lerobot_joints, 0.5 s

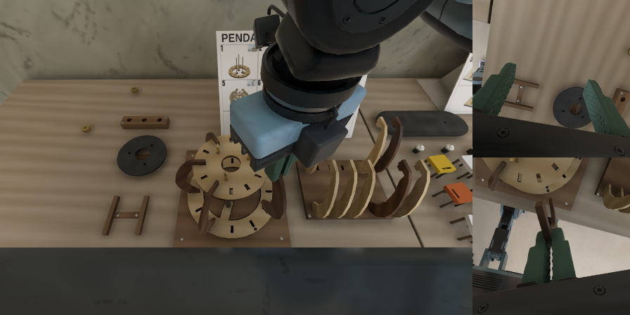R joints 147 24 -94 125 119 -81 69, 313 -53 297, 0 0 -100, 49 -87 0, 5. L joints 142 76 -100 119 -85 110 -46, 394 426 279, -2 21 -98, 100 5 -1, 76. Torso joints 419. Base. Head 0 57. Camera 177 1 533, 54 0 -84, 0 -100 0
{"right_j1.pos": 147.2, "right_j2.pos": 23.9, "right_j3.pos": -94.1, "right_j4.pos": 125.1, "right_j5.pos": 119.4, "right_j6.pos": -81.4, "right_j7.pos": 68.5, "right_grip.pos": 4, "left_j1.pos": 142.3, "left_j2.pos": 75.8, "left_j3.pos": -100.0, "left_j4.pos": 118.5, "left_j5.pos": -84.9, "left_j6.pos": 110.0, "left_j7.pos": -46.2, "left_grip.pos": 69, "t1.pos": 419.0, "forward.pos": 0.0, "left.pos": 0.0, "turn_left.pos": 0.0, "pan.pos": 0.0, "tilt.pos": 57.0}

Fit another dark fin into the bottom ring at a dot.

{"right_j1.pos": 137.3, "right_j2.pos": 18.3, "right_j3.pos": -106.1, "right_j4.pos": 127.8, "right_j5.pos": 102.0, "right_j6.pos": -70.5, "right_j7.pos": 74.2, "right_grip.pos": 0, "left_j1.pos": 142.3, "left_j2.pos": 75.9, "left_j3.pos": -100.0, "left_j4.pos": 118.6, "left_j5.pos": -84.9, "left_j6.pos": 110.0, "left_j7.pos": -46.3, "left_grip.pos": 69, "t1.pos": 419.0, "forward.pos": 0.1, "left.pos": 0.0, "turn_left.pos": 0.0, "pan.pos": -0.1, "tilt.pos": 57.0}
